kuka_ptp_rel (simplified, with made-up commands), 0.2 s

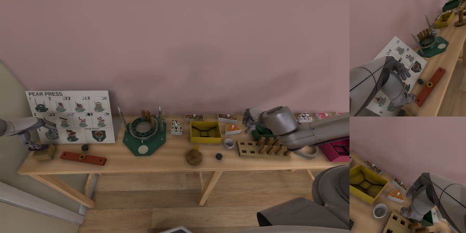R joints 58 96 -112 127 -3 -47 122, 479 -462 1020, 7 -2 -100, 94 -33 7, 18, tips 15 26 134, 16 75 136, 7 47 80, -11 44 71. L joints 53 84 -73 107 94 -31 -13, 606 401 1057, 0 0 -100, -72 70 0, 48, tips 13 -18 134, 24 -83 136, 6 -83 135, -11 -84 131. Torso joints 900. Base. Head -15 48. Camera 131 -20 1597, 64 -17 -75, -26 -97 0

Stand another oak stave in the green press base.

R: PTP_REL {A1 -6.04, A2 2.87, A3 0.59, A4 -3.78, A5 -9.14, A6 5.20, A7 6.35}
R: GRIP(17.7)
L: PTP_REL {A1 0.01, A2 -0.05, A3 0.01, A4 -0.08, A5 0.06, A6 -0.03, A7 -0.06}
L: GRIP(48.4)
